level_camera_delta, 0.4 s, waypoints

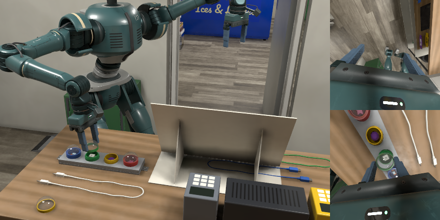R -251 640 1055, 12 99 -7, -46 0 -89, 49. L 302 398 1506, 0 100 0, -73 0 -69, 110. Base. Camera 1492, 0 43 90, 100 -1 0

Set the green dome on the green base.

R502513497499500500498 L500499500 B500500500
